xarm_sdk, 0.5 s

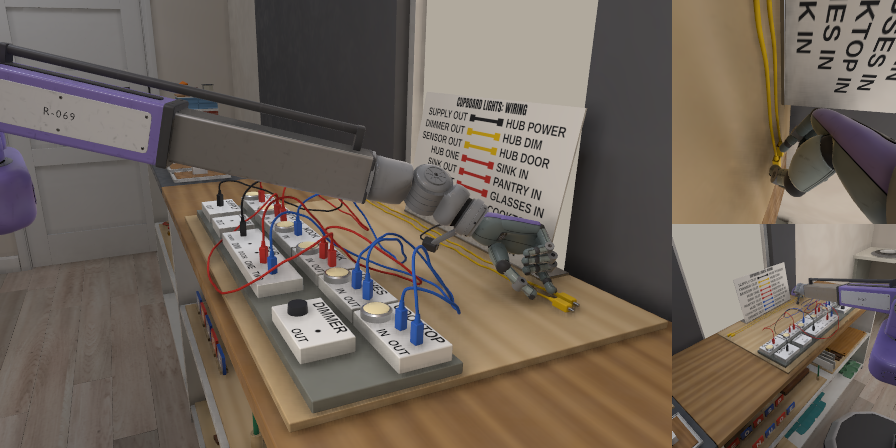R 778 -539 871, -13 -79 -60, 99 -17 0, 8, tips 15 29 122, 15 67 123, 6 37 87, -8 31 78, -18 32 71. Base. Camera 118 -1005 1212, 51 81 -30, 84 -54 -1
arm.set_servo_cartesian([778.4, -539.3, 870.9, 179.8, 52.9, 80.1])
arm.set_gripper_position(71)
arm.move_thumb(15.1, 28.8, 121.7)
arm.move_index(15.1, 66.6, 122.5)
arm.move_middle(6.2, 36.5, 86.7)
arm.move_ring(-8.4, 31.0, 78.2)
arm.move_little(-18.3, 31.8, 70.6)
base.move(0.0, 0.0, 0.0)

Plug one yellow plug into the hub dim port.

arm.set_servo_cartesian([782.7, -540.2, 862.8, 179.8, 52.9, 80.1])
arm.set_gripper_position(72)
arm.move_thumb(15.2, 28.8, 121.7)
arm.move_index(14.8, 66.5, 122.5)
arm.move_middle(6.1, 35.9, 86.6)
arm.move_ring(-8.4, 30.9, 77.7)
arm.move_little(-17.8, 32.6, 70.4)
base.move(0.1, 0.1, 0.0)
